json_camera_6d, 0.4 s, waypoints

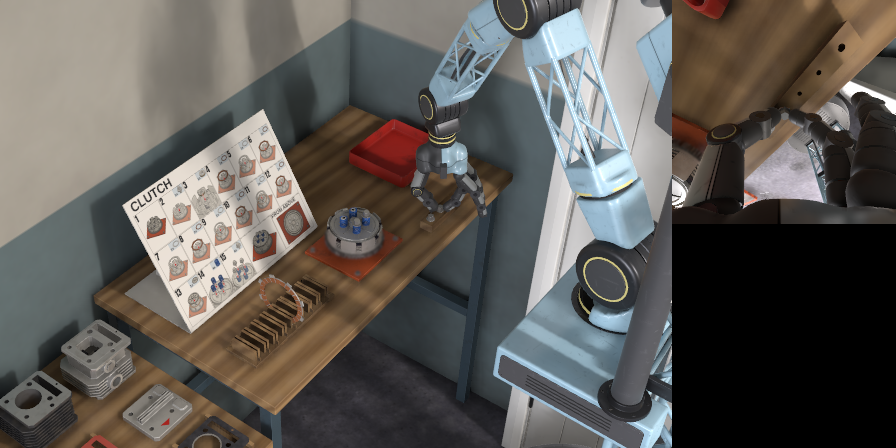R 239 -48 2291, 4 76 65, 100 -3 -3, 9, tips 0 -16 175, 30 96 176, 0 16 179, -30 94 176. Base. Camera 1486, 1 -76 -65
{"arm": {"position": [0.239, -0.048, 2.291], "rotation": [0.007, -0.649, 0.761, 0.999, -0.029, -0.035], "gripper": 0.009, "thumb": [0.000, -0.016, 0.175], "index": [0.030, 0.096, 0.176], "middle": [0.000, 0.016, 0.179], "ring": [-0.030, 0.094, 0.176]}, "base": [0.000, 0.000, 0.000]}

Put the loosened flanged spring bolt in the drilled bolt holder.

{"arm": {"position": [0.238, -0.057, 2.282], "rotation": [0.008, -0.649, 0.761, 0.999, -0.030, -0.036], "gripper": 0.017, "thumb": [0.000, -0.021, 0.175], "index": [0.030, 0.100, 0.174], "middle": [0.000, 0.020, 0.178], "ring": [-0.030, 0.098, 0.174]}, "base": [0.000, 0.000, -0.001]}
